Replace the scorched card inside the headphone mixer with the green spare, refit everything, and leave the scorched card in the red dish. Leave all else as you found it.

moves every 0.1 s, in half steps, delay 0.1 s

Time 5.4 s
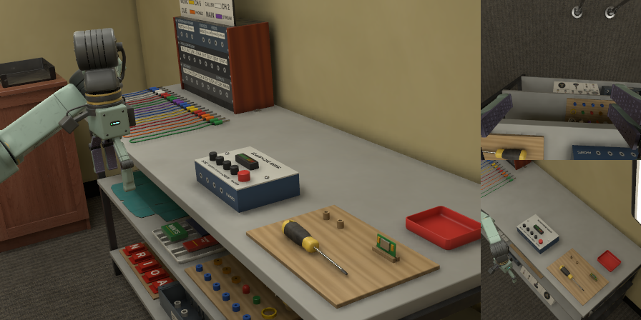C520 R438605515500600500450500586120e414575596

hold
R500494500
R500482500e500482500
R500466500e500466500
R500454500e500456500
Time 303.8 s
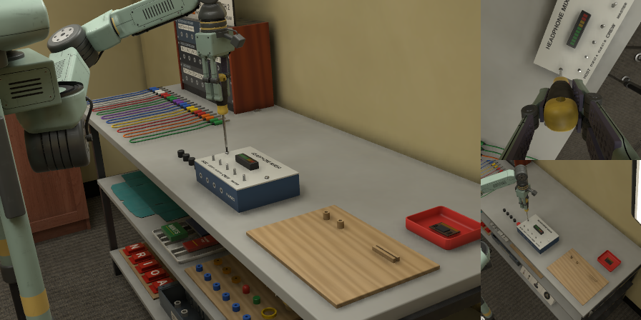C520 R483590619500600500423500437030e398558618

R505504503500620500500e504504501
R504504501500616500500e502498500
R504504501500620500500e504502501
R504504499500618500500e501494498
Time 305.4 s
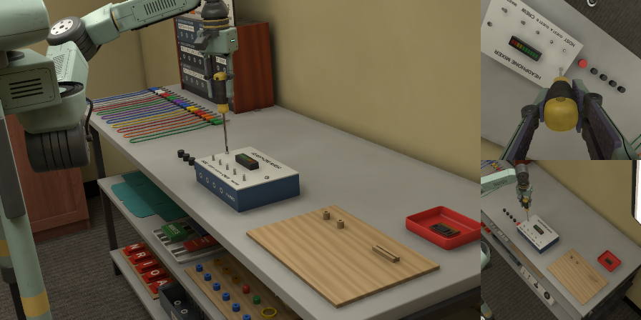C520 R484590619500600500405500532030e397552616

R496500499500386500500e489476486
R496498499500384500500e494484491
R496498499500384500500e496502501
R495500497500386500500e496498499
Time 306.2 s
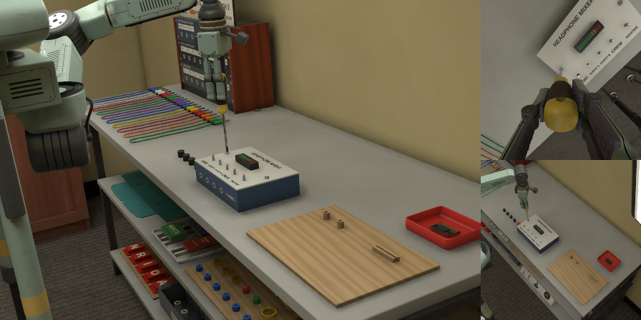C520 R483590618500600500482500402030e395549614

R501500494500386500500e502500500
R501500496498386500500e503504503
R503500497498386500500e505504503
R503500497500382500500e504498499
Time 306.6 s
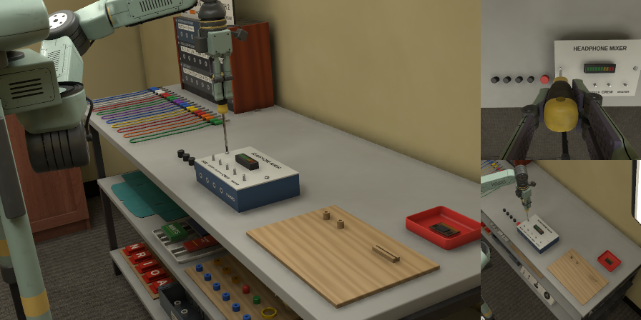C520 R483590617500600500563500422030e396549614

R503500497500386502500e504502501
R504498499500384500500e504496499
R504500501500386500500e501494498
R504500501500392500500e505506503
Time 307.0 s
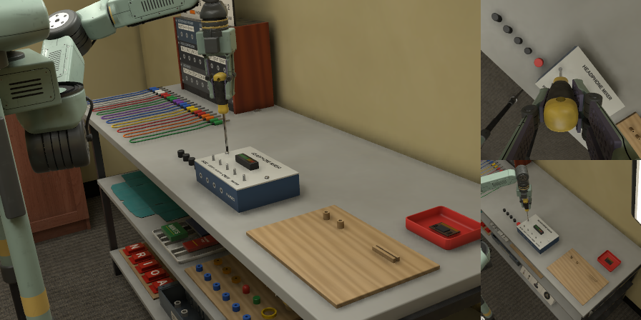C520 R484590617500600500600500497030e396548614

R502504500500432500500
R500508500500482500500e501512506
R498506499500544500500
R498504499500592500500e503526514
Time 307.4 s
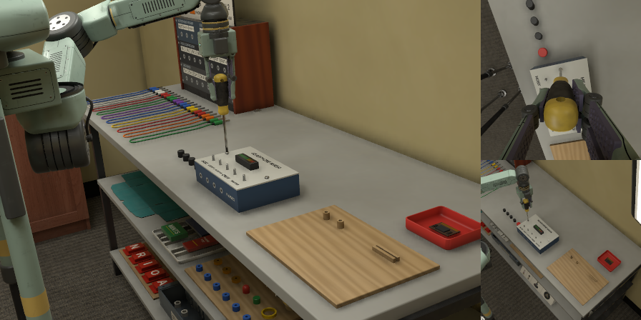C520 R484591617500600500598500521030e397550615

R496504501500614500500
R496504501500618500500
R497504503500618500500e505530511
R497504503498620500500e496506501
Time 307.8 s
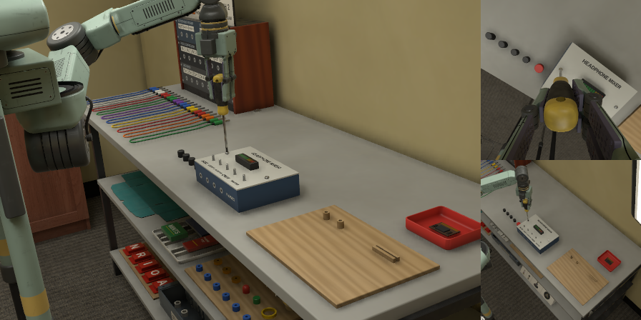C520 R484591617500600500582500443030e398557618

R497504505498618500500e494502499
R497504505500618500500e496498499
R499504504500618500500e499504502
R499504504500618500500e498502500
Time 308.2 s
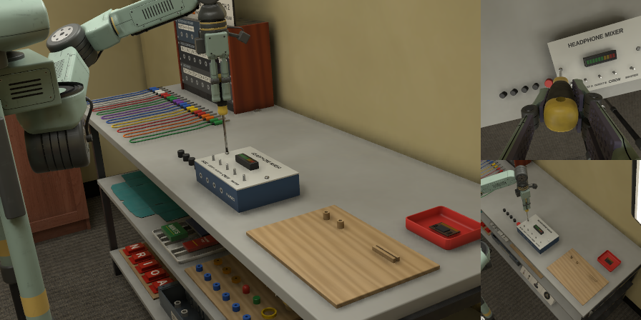C520 R483591618500600500510500400030e397558618

R501504506500620500500e500504502
R501504506500618500500e500496498
R503504505500618500500e502502501
R503504503500618500500e500496498
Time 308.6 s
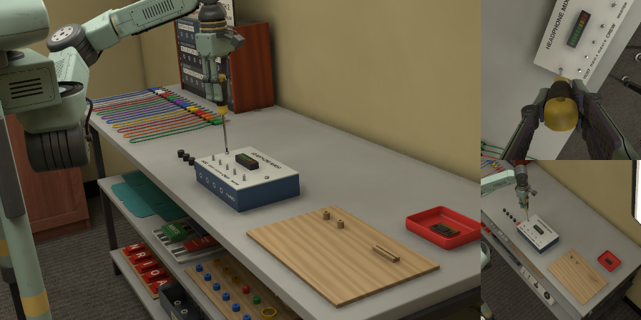C520 R483591619500600500429500429030e397558618

R505504503500618500500e504502501
R505504503500616500500e502498500
R504504501500616500500e505506503
R504504499500618500500e504504501
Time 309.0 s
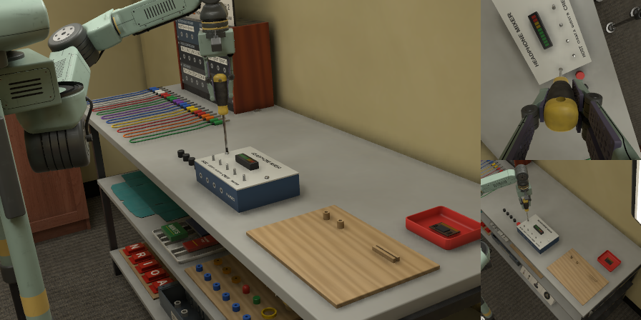C520 R484591619500600500402500519030e399558618

R506504499500618500500e504504501
R505504497500620500500e502498500
R503504497500618500500e502502501
R503504495500610498500
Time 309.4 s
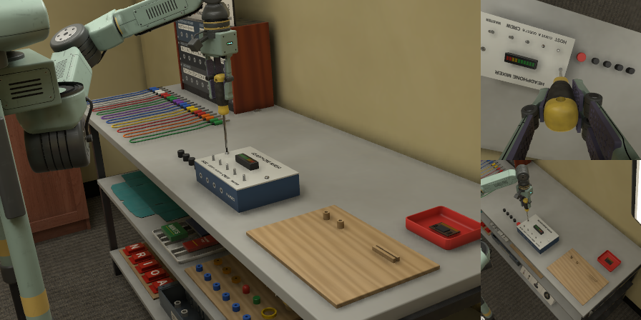C520 R485591619500600500451500587030e400558618

R501504498500570498500
R502504500500528500500
hold
hold
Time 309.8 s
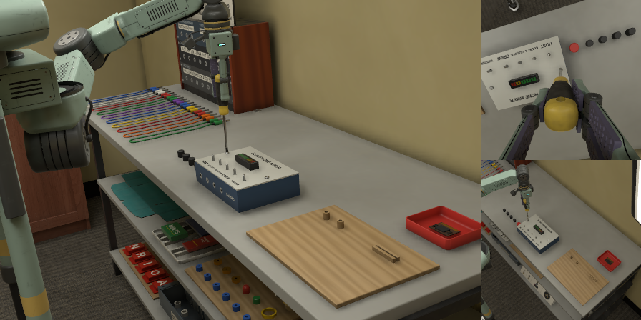C520 R485591618500600500480500598030e401560619

R500498500500494498500
R500494500500480498500
R500494502500444500500
R499496502500408500500e486462485
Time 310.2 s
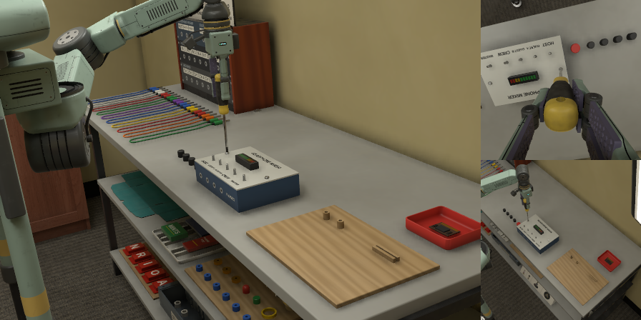C520 R485590618500600500461500592030e400559619

R497498503500388500500
R495498503500384500500
R495500503500384500500
R494500501500386500500e492484492
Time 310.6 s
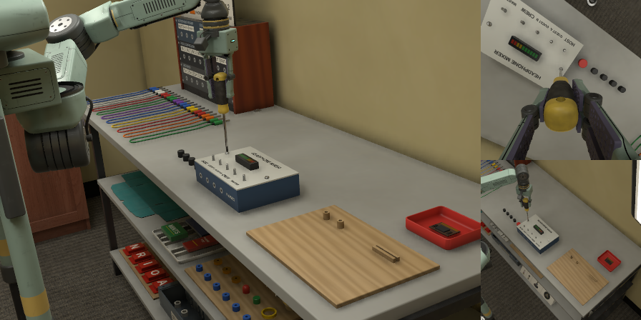C520 R484590619500600500405500532030e397550615

R496498499500384500500e494490493
R496500499500388500500e496498499
R496500499500384500500e496502501
R495500497500386500500e498498499
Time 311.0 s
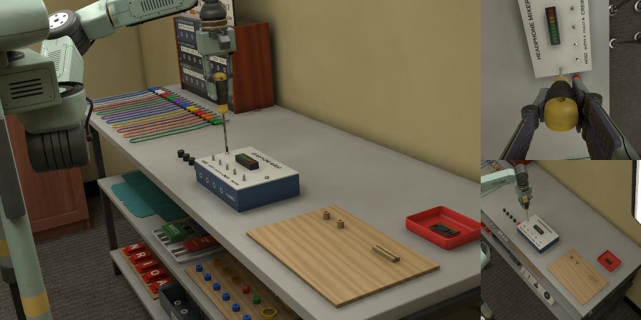C520 R484590619500600500409500458030e396549614

R497500497498386500500e498502500
R499498496500386500500e500496498
R499500496500386500500e500500500
R499500494500384500500e500500500
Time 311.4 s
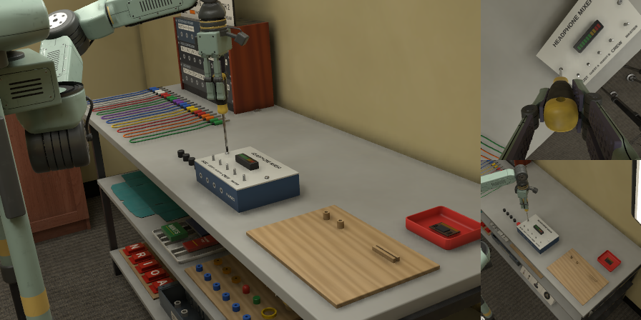C520 R483590618500600500472500404030e395549614

R501498496500386500500e502500500
R503498495500388500500e504502501
R503500495500386500500e504496499
R503500497500386500500e504500501
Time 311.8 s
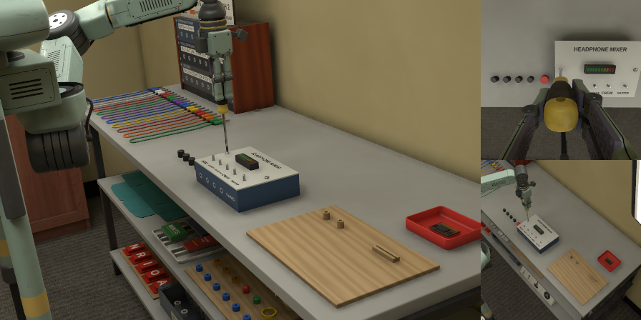C520 R484590617500600500562500422030e395549614

R504500499500384500500e505506503
R504500499500384500500e505504503
R504500499498386500500e505504503
R504500499498392500500e504498499
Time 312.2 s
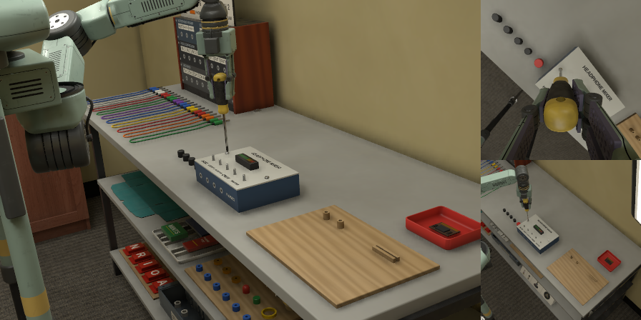C520 R484590617500600500600500497030e396549614

R502504500500432500500
R500508500500482500500
R498506500500544500500
R498504500500592500500
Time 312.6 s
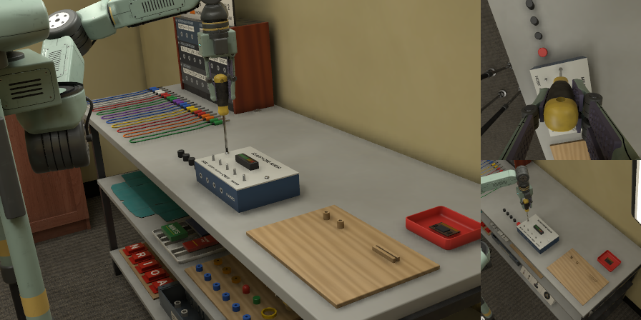C520 R484591617500600500599500513030e397550615

R496504501500614500500e504532516
R496504501500618500500
R497504503500616498500
R497504503500620500500e500520508
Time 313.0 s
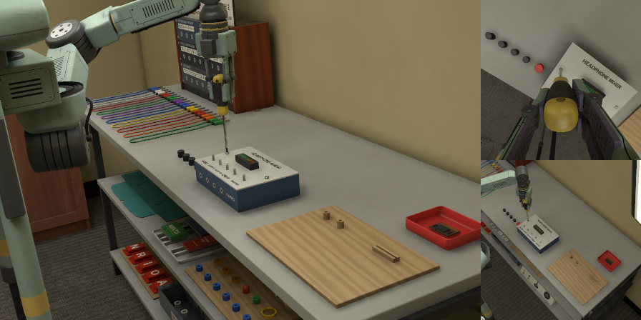C520 R484591617500600500582501442030e397555617

R497504505500618500500e497508503
R497504505500618500500e493496497
R499504506500618500500e498504500
R499504506500620500500e498500500
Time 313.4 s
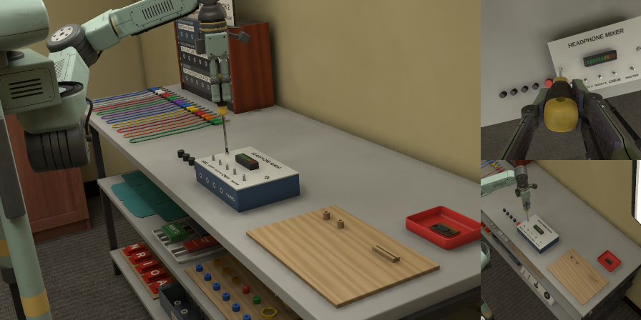C520 R483591618500600500498500400030e397558618

R501504506500618500500e500504502
R501504506500618500500e500500500
R503504503500616500500e502504501
R503504503500618500500e502498500
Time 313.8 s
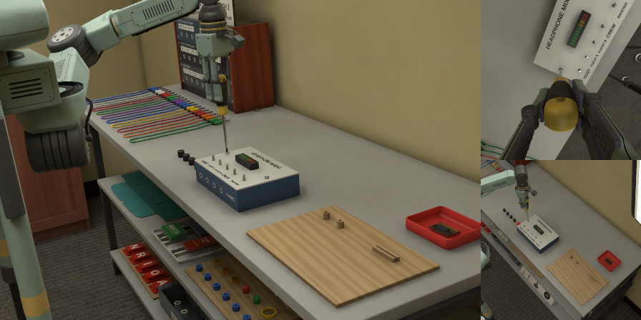C520 R483591619500600500422500437030e398558618

R505504503500618500500e504504501
R505504503500616500500e502498500
R504504501500616500500e504502501
R504504499500616500500e502498500
